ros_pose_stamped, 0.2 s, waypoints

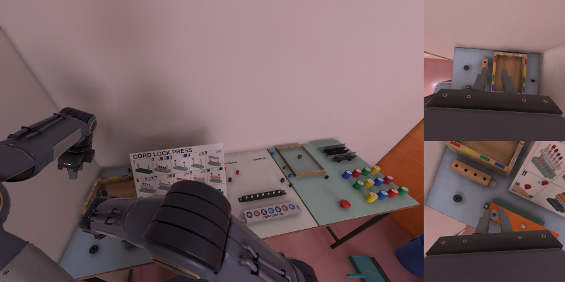R 348 266 146, 33 19 -93, 50 -87 0, 21. L 481 397 305, 0 47 -88, 100 0 0, 30. Base. Camera 56 -13 735, 76 -14 -64, -18 -98 0
right_pose: {position: {x: 0.3481, y: 0.2660, z: 0.1464}, orientation: {x: -0.948, y: -0.254, z: -0.186, w: 0.048}}
right_gripper: {position: 0.0206}
left_pose: {position: {x: 0.4812, y: 0.3974, z: 0.3051}, orientation: {x: -0.687, y: -0.685, z: -0.172, w: 0.171}}
left_gripper: {position: 0.0298}
base: {forward: 0.0000, left: 0.0000, turn_left: 0.000}

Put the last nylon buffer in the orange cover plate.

right_pose: {position: {x: 0.3478, y: 0.2660, z: 0.1366}, orientation: {x: -0.948, y: -0.254, z: -0.186, w: 0.048}}
right_gripper: {position: 0.0000}
left_pose: {position: {x: 0.4811, y: 0.3973, z: 0.3051}, orientation: {x: -0.687, y: -0.685, z: -0.173, w: 0.172}}
